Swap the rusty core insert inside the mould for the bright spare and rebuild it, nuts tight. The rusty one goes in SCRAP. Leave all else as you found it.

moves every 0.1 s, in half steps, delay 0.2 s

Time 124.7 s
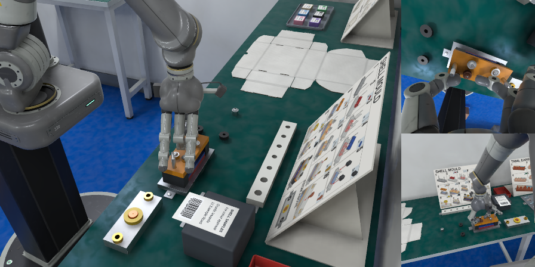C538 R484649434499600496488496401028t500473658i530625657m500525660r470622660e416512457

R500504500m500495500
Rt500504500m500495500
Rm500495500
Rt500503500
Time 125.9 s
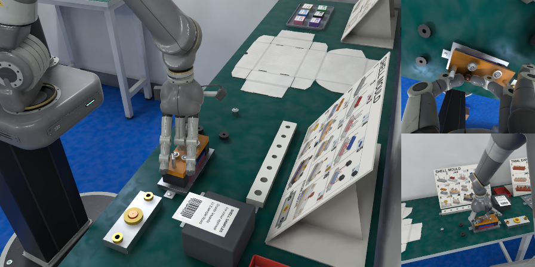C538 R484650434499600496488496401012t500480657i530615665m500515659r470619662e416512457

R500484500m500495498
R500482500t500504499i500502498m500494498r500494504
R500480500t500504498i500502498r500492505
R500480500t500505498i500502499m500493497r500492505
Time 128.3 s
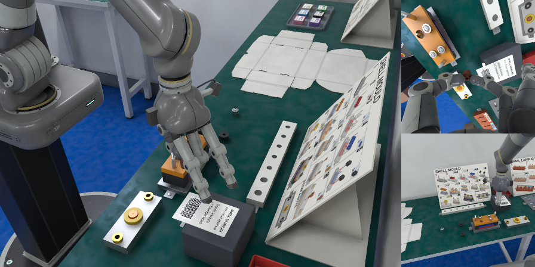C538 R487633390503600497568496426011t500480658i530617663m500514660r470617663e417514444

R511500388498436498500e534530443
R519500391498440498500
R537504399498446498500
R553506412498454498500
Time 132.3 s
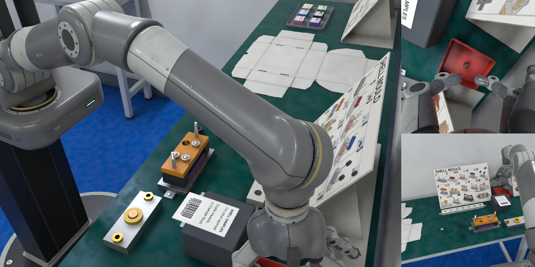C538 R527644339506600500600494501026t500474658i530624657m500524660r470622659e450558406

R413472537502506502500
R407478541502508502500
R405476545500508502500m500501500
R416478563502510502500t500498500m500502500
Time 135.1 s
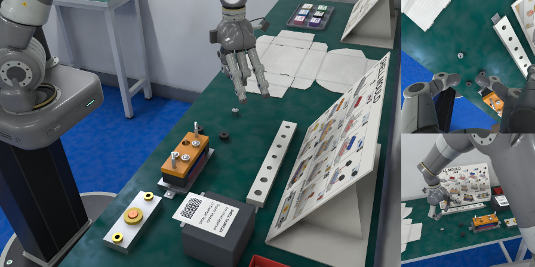C538 R518636483501600496532496405030t500472658i530624657m500525661r470622659e432521474

R502578506
R498550500
R498520496
hold
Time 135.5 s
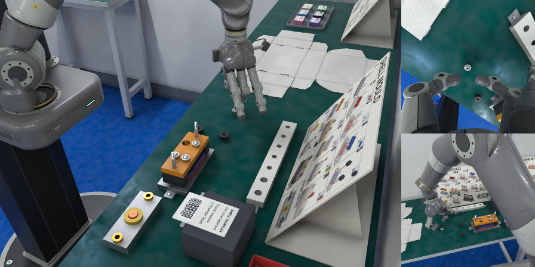C538 R519653486501600496530496405030t500472658i530624657m500525661r470622659e439526477

hold
R500502500t500501500m500499500
R500520500
R500538498
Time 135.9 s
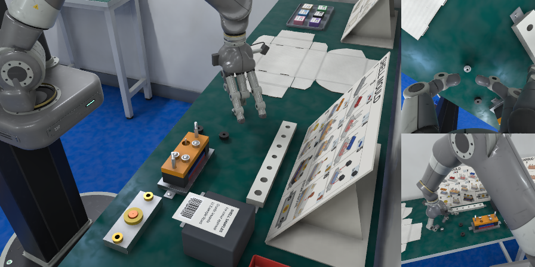C538 R519653486501600496530496405030t500472658i530624657m500525661r470622659e439526476

R502540498
R502532498
R500522500
R498518500t500504500m500495500r500503497
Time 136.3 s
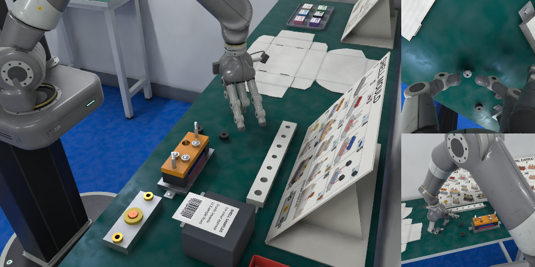C538 R519661486501600496530496405028t500473658i530624657m500525660r470622659e443529477

R500512500t500505500
R500506500m500494500
Rt500504500m500494500r500503497
Rt500503500
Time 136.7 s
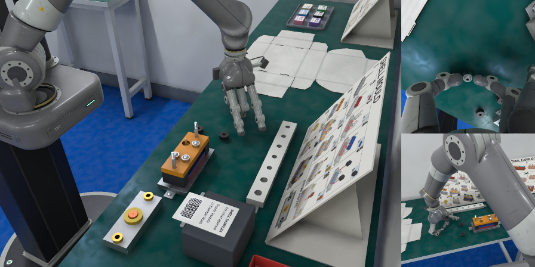C538 R519664486501600496530496405020t500477658i530624657m500520660r470621660e444530478

Rt500503500
Rt500500499m500500499
Rt500501498i500499501m500495497r500503497
Rt500503498i500495505m500492496r500499500
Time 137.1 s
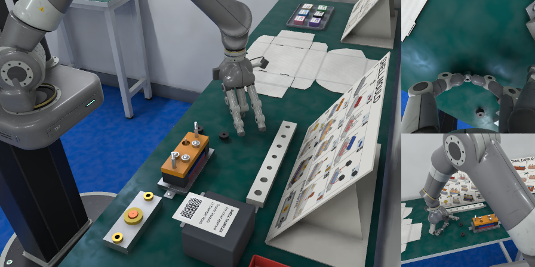C538 R519664486502600496530496405014t500479658i530624657m500517661r470621661e444530478

Rt500504498i500493506m500491496r500496503
Rt500501499i500493506m500496499r500496503
Ri500493505m500497499
R500496500i500494505r500503498
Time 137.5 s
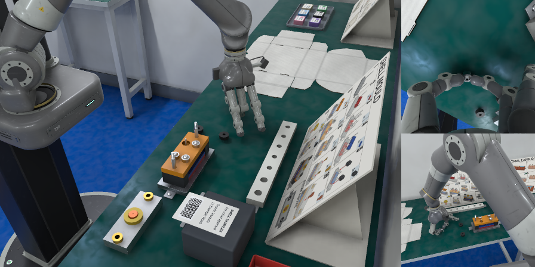C538 R519664486502600496530496405012t500479657i530618662m500514659r470613667e444530478

R500488500i500495504
R500484500t500503499i500497502m500496499
R500480498t500504499i500501499m500495499
R500466498i500499500m500494498r500499500
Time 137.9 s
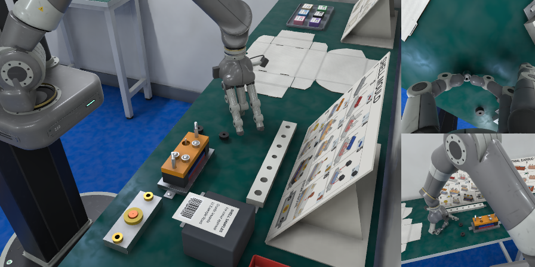C538 R519662486502600496530496405011t500479657i530612667m500514659r470615665e443529477

R500452500t500505498i500496502m500493497r500498502
R500448500t500506498i500493505m500492496r500496503
R500454500t500505498i500492505m500494497r500492505
R500474500t500503499i500492504m500495498r500495504
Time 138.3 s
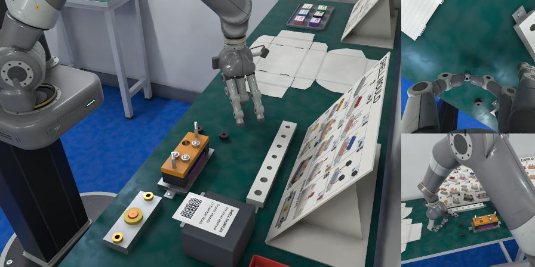C538 R519653486502600497530496405011t500480658i530609669m500514660r470614666e439526476

R500492500i500498501m500496498r500499501
Rt500502499i500502499m500497498r500501499
Ri500506496m500497499r500505496
R500496500i500507495m500498499r500507494
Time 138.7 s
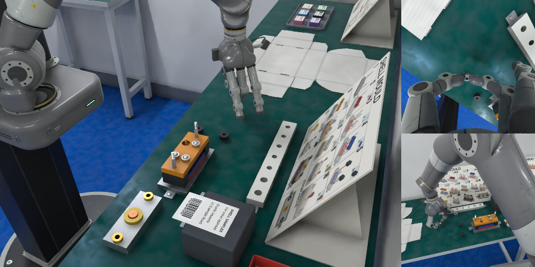C538 R519649486502600496530496405011t500480658i530604672m500514660r470610669e437525476

R500472500i500508494r500511492
R498442498500502500500t500501499i500508495r500511491
R488418484500504500500i500507496r500509493
R477416467500508502500i500505497r500507494
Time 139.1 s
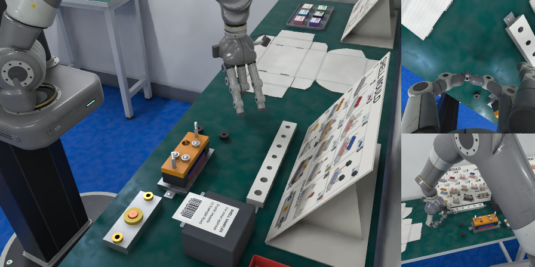C538 R519643485502600496530496405011t500480658i530613666m500514661r470614666e434522475

R460440439502514502500i500503498
R448472420502520502500i500502498
R439492410500522502500t500501500i500502498r500505496
R439500410500522502500
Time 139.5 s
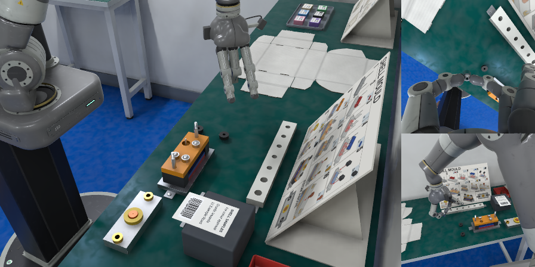C538 R511630473501600497520497402011t500480658i530618663m500514661r470617664e422515469

R439502410500522502500i500502499
R439500408500522502500
R439500410500522500500r500501499
R439502412500520500500i500501499m500499499
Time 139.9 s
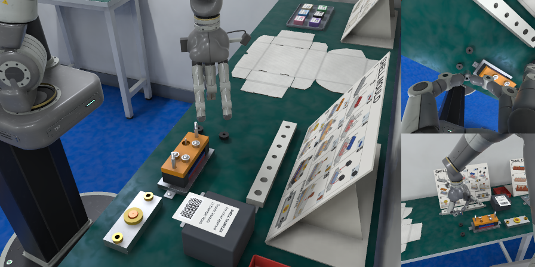C538 R497630453500600498503498400011t500480658i530621660m500514660r470621660e412511463

R446510422500518502500r500501499
R458518437500516502500
R477530463
R492536486i500499501
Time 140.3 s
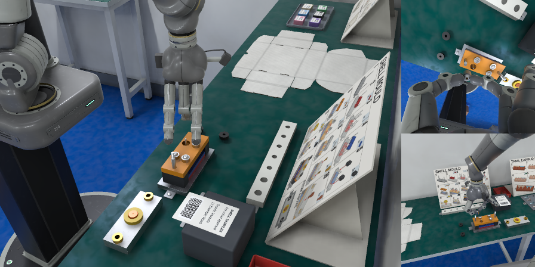C538 R485632436500600499488499401011t500480658i530622660m500514660r470620661e405509459

R498524498i500499501
R500508500500502500500
Ri500501499
hold
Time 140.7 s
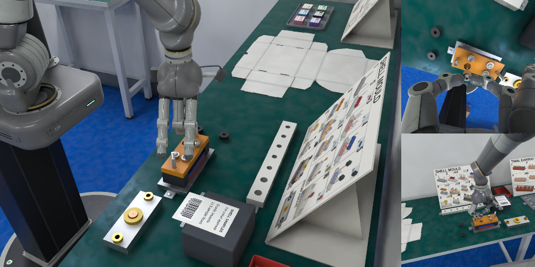C538 R484637434500600499487499401011t500480658i530621660m500514660r470620661e408510458

R500502500
R500516500i500499500
R500530500
R500532500
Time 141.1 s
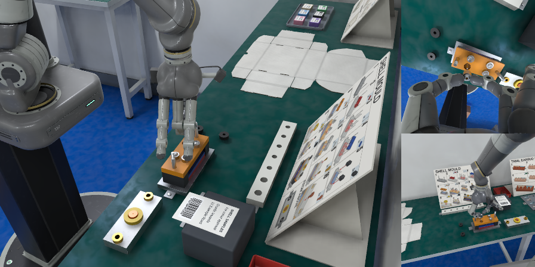C538 R484639434500600499487499401011t500480658i530621660m500514660r470620661e409510458

R498526500
R498520500t500501499
R498518500
R500518500
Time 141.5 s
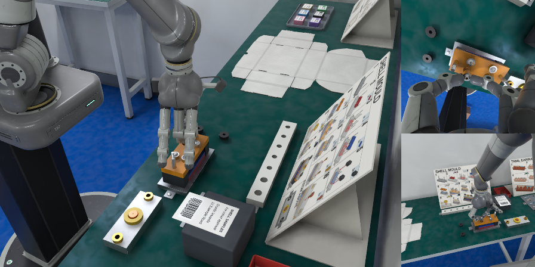C538 R484645434500600499487499401011t500480658i530620660m500514660r470620661e413511459

R500516500
R500516500
R500514500i500499501r500502498
R500508500t500502499i500498502m500497499r500501499
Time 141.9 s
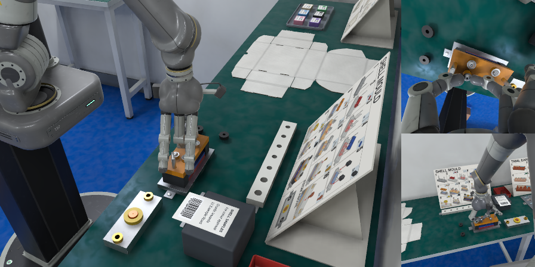C538 R484649434500600499487499401011t500480658i530620660m500514660r470620661e416512459

Ri500497503r500499500
Rt500503498i500495504m500495498r500498501
Ri500492506r500498502
Rt500502499i500495504m500497499
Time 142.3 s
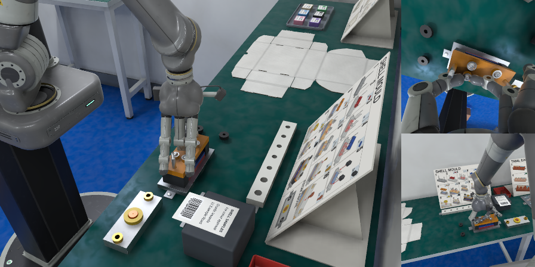C538 R484650434500600499487499401011t500480658i530618663m500514660r470615665e416513459

Rt500501500i500501499m500499500r500503498
Rt500499500i500505496m500501500
Rt500498500m500502500
Rt500496500m500504500
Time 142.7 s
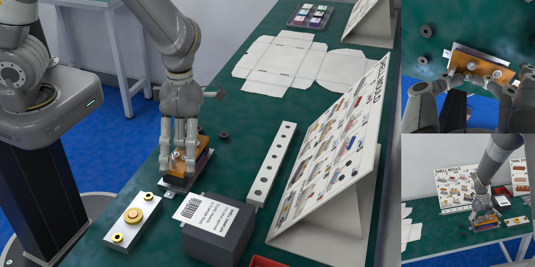C538 R484650434500600499487499401011t500480658i530615664m500514660r470616665e416513459

Rt500494500i500502498m500508500r500503498
Rt500496500i500504497m500508500r500506495
Ri500505496m500505500r500507494
Ri500505496r500506495
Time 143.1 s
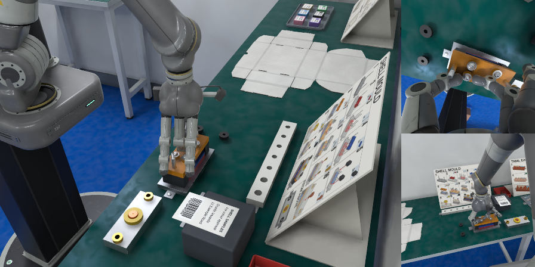C538 R484650434500600499487499401023t500475658i530619661m500521660r470617663e416513459

Rr500504496
hold
R500486498i500501499r500501499
R500470500
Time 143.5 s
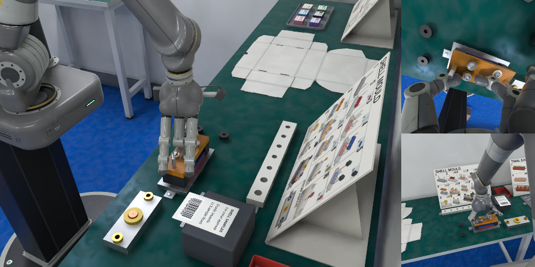C538 R484650434500600499487499401026t500474658i530624658m500523660r470621660e416513459

R498454500r500503497
R500444500r500504496
R500440500r500504496
R500444500
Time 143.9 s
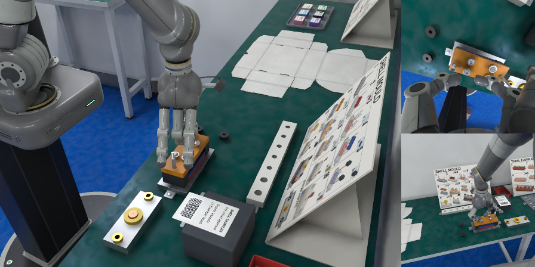C538 R484640434500600499487499401026t500474658i530624657m500523660r470620661e409510458

R500466500
hold
hold
hold
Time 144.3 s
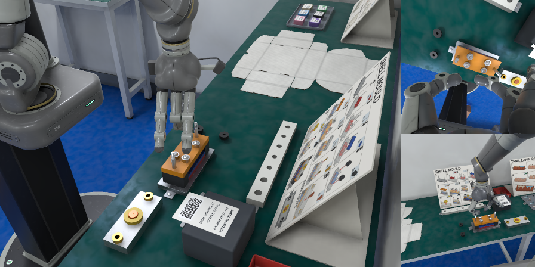C538 R484633434500600499487499401026t500474658i530624657m500523660r470621660e405509458

hold
Rt500498503i500499501m500503503r500503497
Rt500484514i500491508m500517513r500495504
Rt500462520i500479515m500541519r500483511
Rt500447516i500471518m500551515r500476514
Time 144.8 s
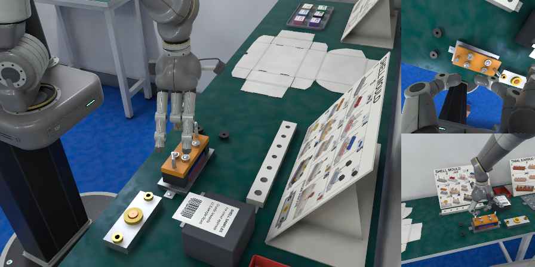C538 R484633434500600499487499401029t500473660i530624658m500525662r470620661e405509458

Rt500450505i500475514m500544505
R500498500m500524499r500491504
Rt500484496m500514497r500494501
Rr500496501
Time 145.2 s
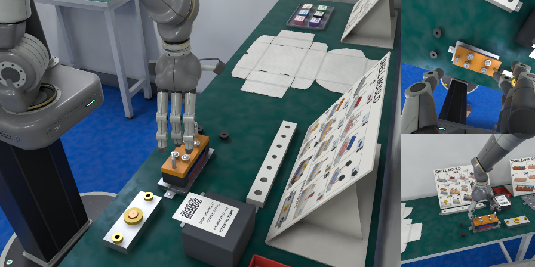C538 R484633434500600499487499401140t500417679i530594677m500581680r470595677e405509458

Ri500499500m500505499r500497501
R494500490500492500500t500507500i500491500m500491500r500491501
R483500470500478500500t500511500i500488500m500488500r500487500
R472498445500462500500t500511500i500489500m500489500r500489500
